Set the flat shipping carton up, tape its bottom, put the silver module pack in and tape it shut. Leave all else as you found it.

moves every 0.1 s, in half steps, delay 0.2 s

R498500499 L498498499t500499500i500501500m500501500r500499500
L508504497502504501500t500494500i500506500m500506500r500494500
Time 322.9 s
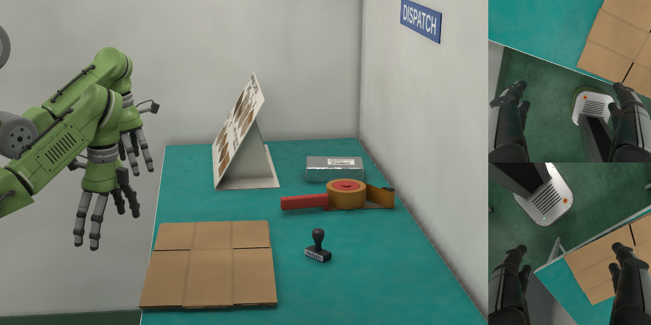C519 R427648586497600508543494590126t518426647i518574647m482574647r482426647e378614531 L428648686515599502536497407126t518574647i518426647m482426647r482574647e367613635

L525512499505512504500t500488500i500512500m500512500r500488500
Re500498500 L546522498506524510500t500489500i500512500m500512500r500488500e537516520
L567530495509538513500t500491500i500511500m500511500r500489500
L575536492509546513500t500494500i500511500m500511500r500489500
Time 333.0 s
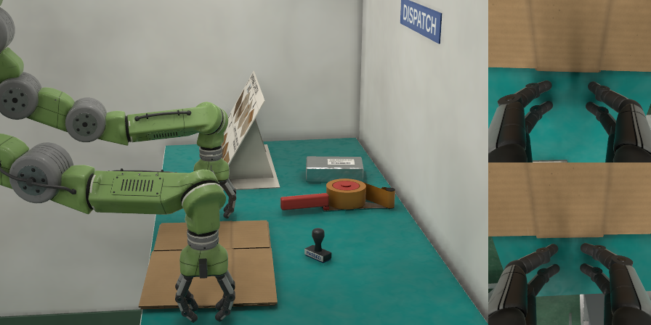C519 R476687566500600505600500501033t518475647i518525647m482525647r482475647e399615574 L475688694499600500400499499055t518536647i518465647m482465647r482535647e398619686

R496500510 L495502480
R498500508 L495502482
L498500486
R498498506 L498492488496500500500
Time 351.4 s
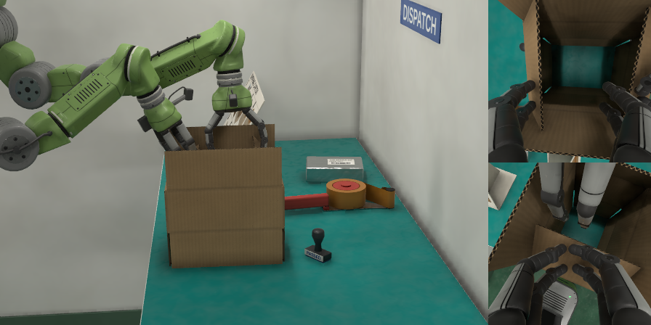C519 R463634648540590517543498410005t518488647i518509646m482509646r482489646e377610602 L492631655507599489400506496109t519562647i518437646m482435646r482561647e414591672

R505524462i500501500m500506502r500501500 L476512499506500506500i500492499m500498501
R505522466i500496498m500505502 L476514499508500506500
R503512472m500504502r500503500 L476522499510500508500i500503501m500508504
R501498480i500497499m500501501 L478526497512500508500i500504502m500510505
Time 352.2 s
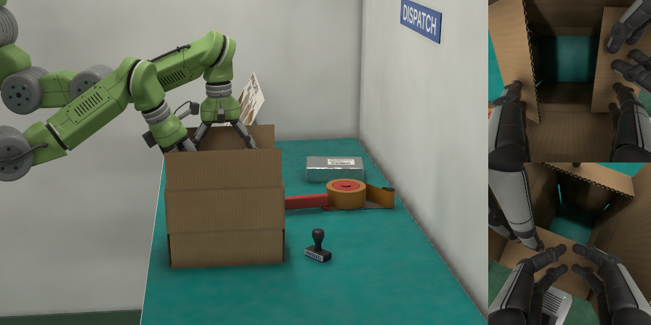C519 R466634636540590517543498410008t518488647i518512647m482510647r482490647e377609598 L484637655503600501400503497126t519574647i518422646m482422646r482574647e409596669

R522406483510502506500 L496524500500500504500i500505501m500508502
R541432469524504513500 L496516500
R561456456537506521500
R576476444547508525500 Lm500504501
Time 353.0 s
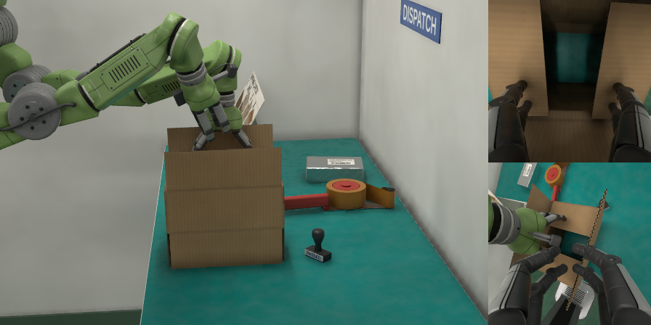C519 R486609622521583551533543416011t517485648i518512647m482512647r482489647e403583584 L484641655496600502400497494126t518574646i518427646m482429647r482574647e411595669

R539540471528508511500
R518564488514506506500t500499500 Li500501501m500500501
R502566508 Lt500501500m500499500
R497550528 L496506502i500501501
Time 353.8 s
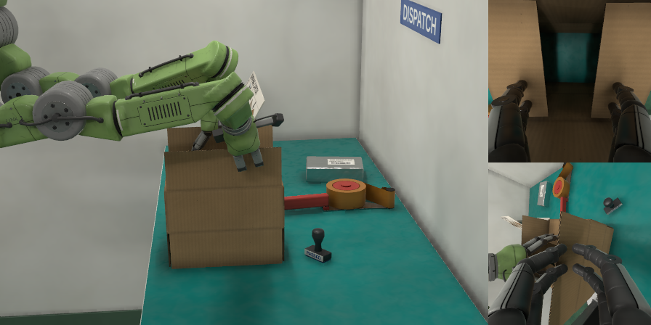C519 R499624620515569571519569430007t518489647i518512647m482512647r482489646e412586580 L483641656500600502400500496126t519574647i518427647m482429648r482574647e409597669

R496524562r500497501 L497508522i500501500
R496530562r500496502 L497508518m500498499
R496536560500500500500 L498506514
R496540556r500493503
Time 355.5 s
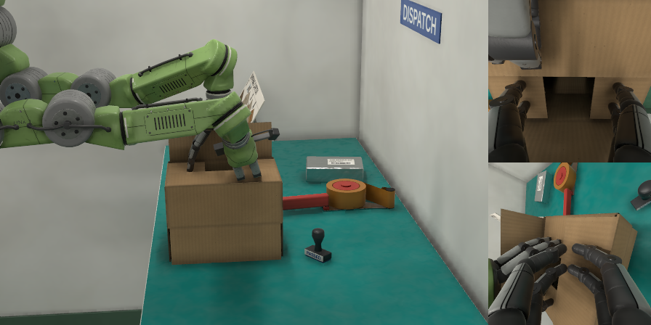C519 R498638643515569570520568429007t518489647i518512647m482504645r482488647e412592591 L483641661500600502400500496126t519574647i518427647m482426646r482574647e409596672

Rm500523506 L496396508499498482500t500489500i500511500m500512500r500489500
Rm500524505 L494396512499496478500t500491499i500510499m500511499r500490499
Rm500525505 L488410516493484478500t500494500i500510500m500511500r500489500
Rm500525505 L481430519484466484500t500495500i500510500m500512500r500489500
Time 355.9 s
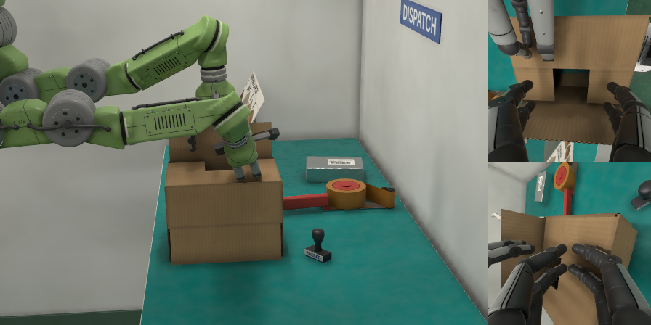C519 R498638643515569570520568429007t518489647i518512647m482506646r482488647e412592591 L482622662510599502401511495108t519563647i518439647m482439647r482562647e405589672

Rm500525505 L473452521474450493500t500494500i500511500m500512500r500488500
Rm500526504 L467470525464436499500t500493500i500511500m500512500r500489500
L463478525460430503500t500492500i500511500m500505500r500490500e455494533
Rm500527504e498512500 L461478523460430503500t500492500i500504500m500505500r500495500e459514529
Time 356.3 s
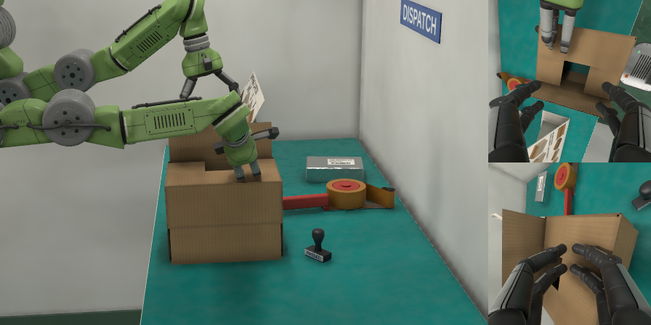C519 R498638644515569571520568429007t518489647i518512647m482507646r482488647e412592591 L478608666522597493408518465087t519555647i518451647m482453647r482549647e396585678

Rm500527505 L461482523460432503500t500491500i500504500m500503500r500496500
Rm500527505 L463486521460432503500t499500500i500501500m500501500r500499500
Rm500528505 L469500519466442503500t500491499i500520497m500519497r500480497
L476526513476458503500t500498500i500501500m500501500r500499500
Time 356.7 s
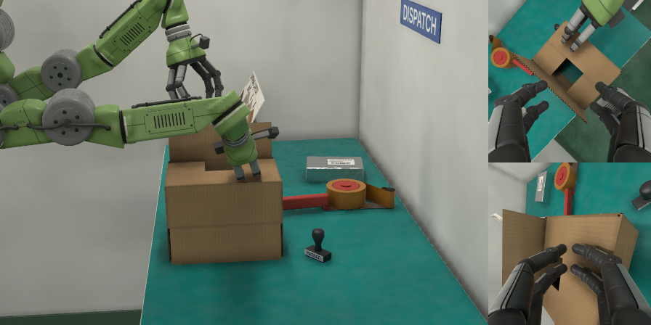C519 R498638644515569570520568429007t518489647i518512647m482508645r482488647e412592591 L468603671531592476443497418070t518544647i518459647m482459647r482541647e386591683

R496528500m500529506 L486554506486476502500t500496500i500497500
L496576502494490502500
Rm500529505 L502578494
L503566482
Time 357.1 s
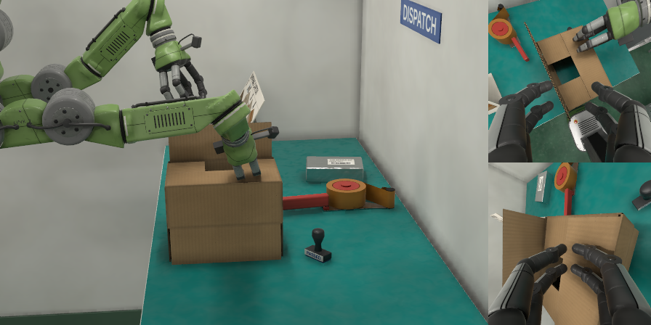C519 R498638644515569570520568429007t518489647i518512647m482509646r482488647e412591591 L464610672536589472462486409063t518541647i518462647m482462646r482538647e380601684

L503546466500500500500
Rm500529505 L503526450
L502522444502498500500
L502532446506498498500i500504500
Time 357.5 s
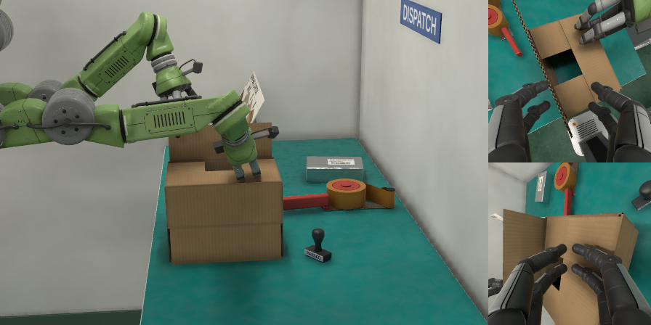C519 R498638644515570570520567429007t518489647i518512647m482510647r482488647e412591591 L465623667536589472462486408067t518540647i518458647m482460647r482540647e377608682

L503546452508498498500i500506500
L503554460508496498500i500508500
L501558468508494500500i500507501
L501558478508496500500i500505501m500505501
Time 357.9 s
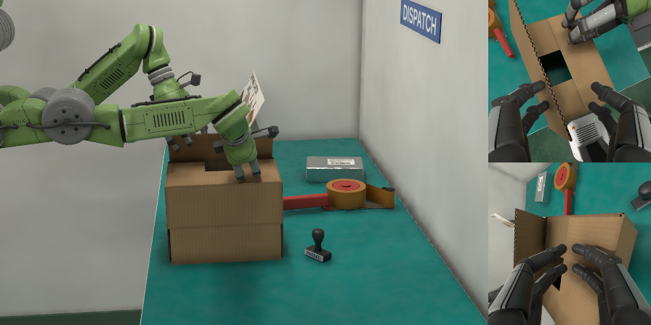C519 R498637644515570570520567429007t518489647i518512647m482511647r482488647e412591591 L465628657539589478464492407067t518540647i518457646m482457646r482540647e375613678

Rm500527504 L502554486506496500500i500501500m500508501
L502546492504496500500i500498500m500509501
L500534496502498500500m500509501
Lm500510501
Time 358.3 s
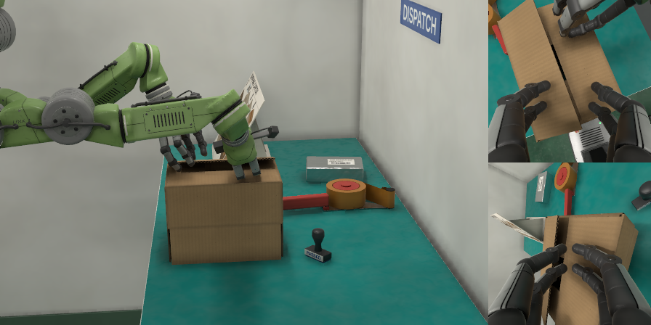C519 R498637644515569570520568429007t518489647i518512647m482511647r482488647e412591591 L465637653541590486468500405062t518540647i518463647m482455646r482540647e373617676

Lm500511501
Lm500512500
Lm500513500r500501501
Lm500514499
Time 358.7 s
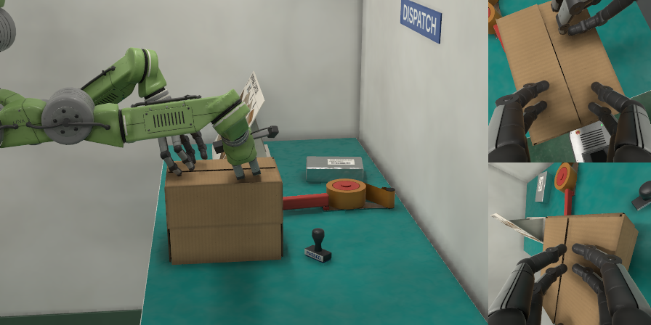C519 R498637644515569570520568429007t518489647i518512647m482511647r482488647e412591591 L465638653542590487468501405064t518540647i518461647m482455647r482539646e372617676

R498520496 L502512500t500506500i500493500m500506500r500509501
R498502488e494516492 L502490500t500512500i500487500m500497501r500517501
R497476476m500525504e496512486 L500456500t500516500i500483500m500486502r500524500e504492500
R499444464e498508490 L498418500m500479501r500515499e522458495
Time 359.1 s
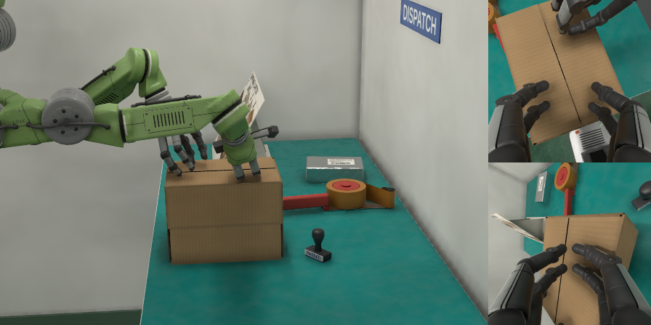C519 R498637643515569570520568429007t518489647i518512647m482513647r482488647e412592590 L465638653542590486468500405070t518544647i518457647m482463646r482543647e373616676

R497434466m500514503 L498398500t500492499i500508499m500503499r500491499
R493448478m500504501 L496396498t500486500i500511500m500506499r500489500e536446493
R494462490m500483497e504490496 L494416500t500486500i500511500m500508499r500488500e538466493
R498468498m500478496e506498498 L498440500t500497500i500505500m500503499r500489500e530474495
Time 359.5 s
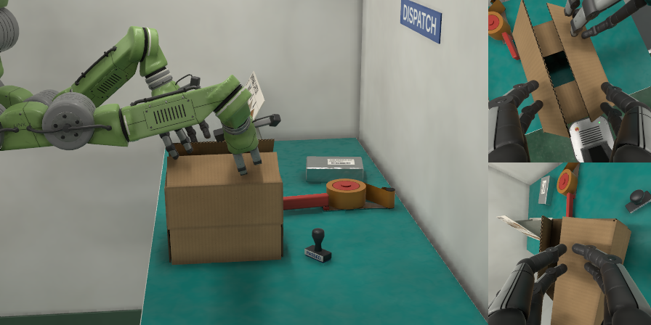C519 R498627637515569571519568429007t518489647i518512647m482535652r482488647e412591587 L466621653541590486468500405084t518550647i518450647m482452648r482554646e378607674

R500472500m500481496 L500462502t500498500i500505500m500504499r500495500
R498474500 L498470500r500495500
R496478500 L496476500t500500499i500508500m500508500r500491500
R496482500m500498499 L496482500t500492499i500518498m500518498r500480498
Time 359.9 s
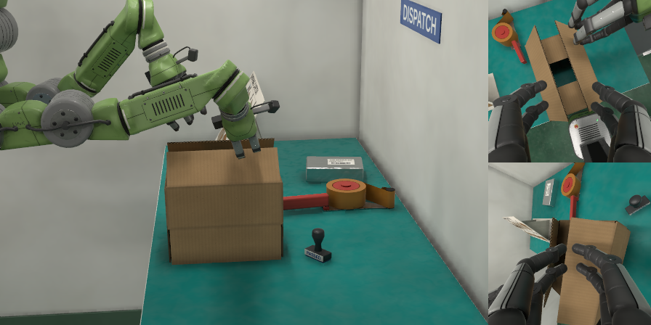C519 R498620637515569571519568430007t518489647i518512647m482514648r482488647e413590587 L466608653541590486468500405067t518542647i518458647m482458646r482543647e382601674

R496486500 L498488500t500498500i500503500m500503500r500497500
Re504482500 Lt500500501i500494500m500494500r500505500e512504498
Lm500490501r500510501
Lt500502500
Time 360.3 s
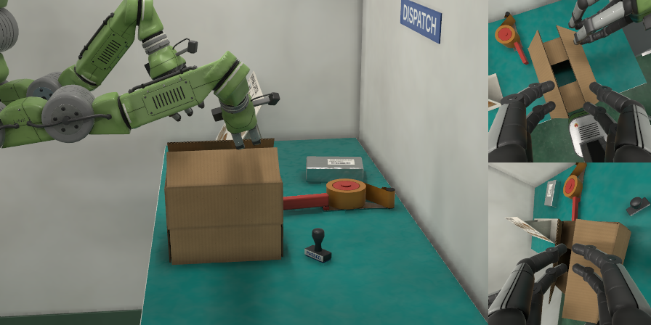C519 R498617637515569571520568430007t518489647i518512647m482511647r482488647e413588587 L465605653541590486468500405053t518537646i518468646m482468646r482532646e383600673

Li500498500
L496500500
hold
B501504500
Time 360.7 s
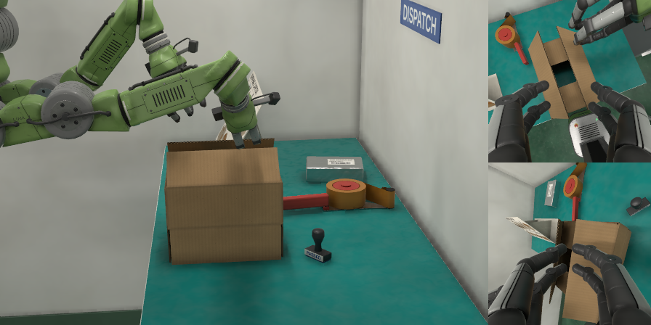C519 R498617637515569571519568430007t518489647i518512647m482511647r482488647e412587587 L466605653541590486468500405064t518540647i518460647m482460647r482540647e383600673

B504512500
B507521501
B509528501
B511536502
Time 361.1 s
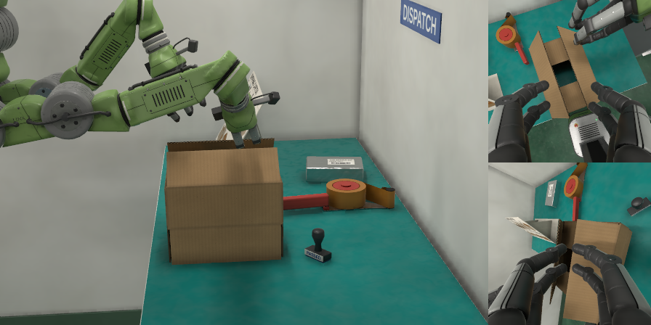C519 R499616640515568572520569430007t518489647i518512647m482511647r482488647e414587592 L467605656541590487468501405064t518540647i518460647m482460647r482540647e385600678

B514543502
B516549502
B517554502
B518559502
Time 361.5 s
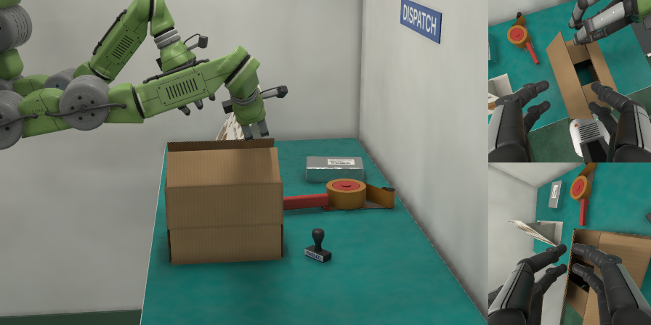C519 R505617657514569571520569430007t518489647i518512647m482511647r482488647e421587610 L472605673541590487469500405064t518540647i518460647m482460647r482540647e391600696

B520562502
B521564502
B521565502
B521566503
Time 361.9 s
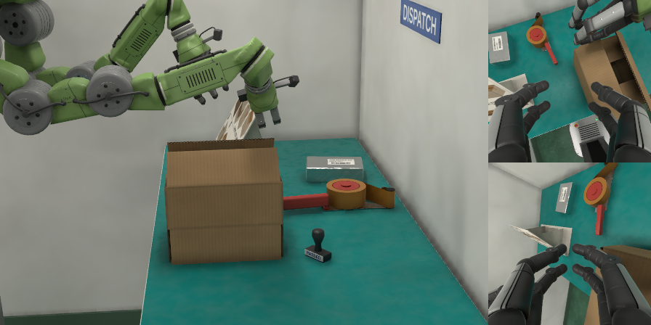C519 R513617684514569571520569430007t518489647i518512647m482511647r482488647e430587637 L481605700541590487469500405064t518540647i518460647m482460647r482540647e400600723

B520565503
B520562502
B519559502
B517555502
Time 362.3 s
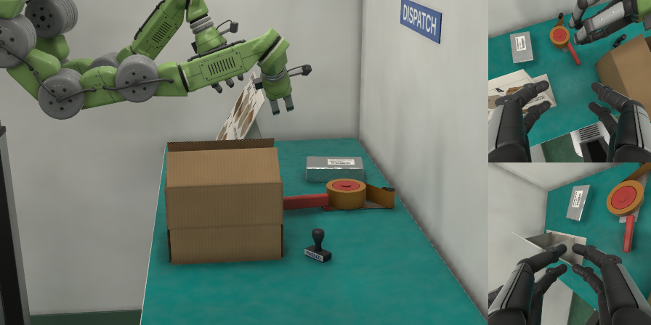C519 R523617714513569571521568430007t518489647i518512647m482511647r482488647e439587666 L490606729541590487470500405064t518540647i518460647m482460647r482540647e408600751

B516549502
B514543502
B512537501
B509529501
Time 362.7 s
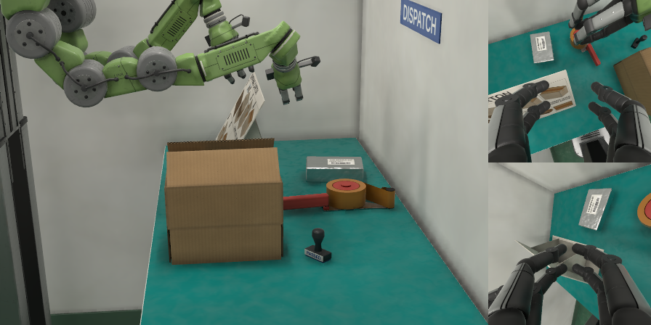C519 R530617738513569571521568430007t518489647i518512647m482511647r482488647e447587688 L498606754542590487471500404064t518540647i518460647m482460647r482540647e415600773

B507521501
B504513501
hold
hold
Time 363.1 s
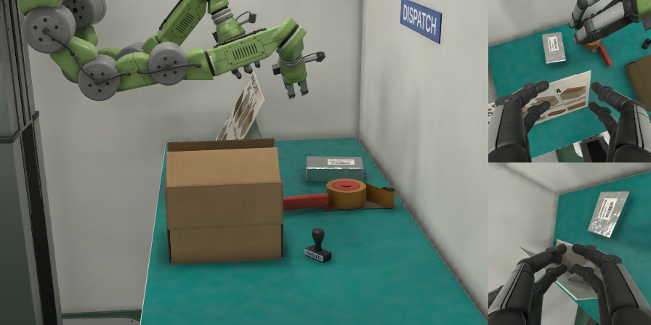C519 R534617750513569571521568430007t518489647i518512647m482511647r482488647e450587698 L501606766542590487471500404064t518540647i518460647m482460647r482540647e418600783

R496498494500498498500m500501500 B500500500
R498504492496492490500t500494500i500506500m500506500r500495500
R498512490490484482500t500488500i500511500m500512500r500489500
R498522482484474470500t500484500i500516500m500516500r500484500
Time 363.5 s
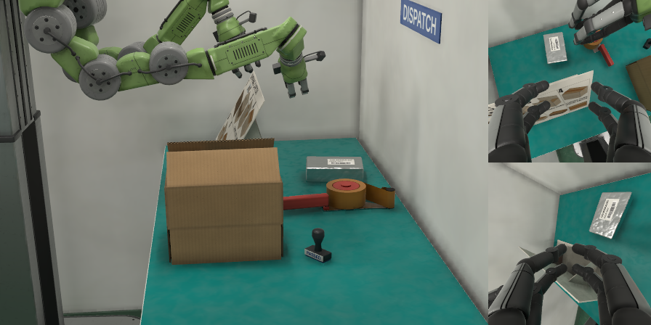C519 R534617749513569571523568430007t518488647i518512647m482512647r482488647e450587698 L501605765542590488471500404064t518540647i518460647m482460647r482540647e418600784

R500528474480464458500t500483500i500518500m500518500r500482500
R498532466478456454500t500487500i500514500m500514500r500486500
R498534462474452452500i500509500
R498536460472450450500
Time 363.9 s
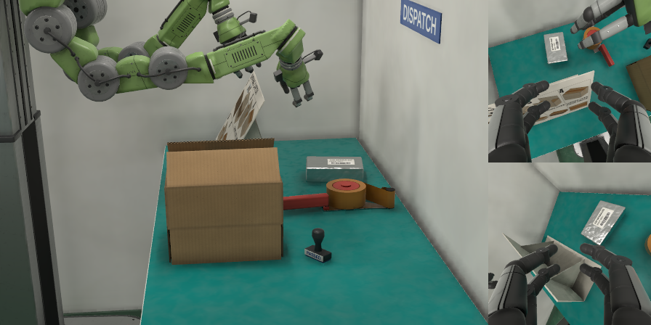C519 R535622745516574566554549432044t518469647i518529647m482530647r482471647e449593697 L501606766542590487471500404064t518540647i518460647m482460647r482540647e418600784

R500536460470448450500
R498538462468444454500
R498538464468442456500
R500538462466442456500
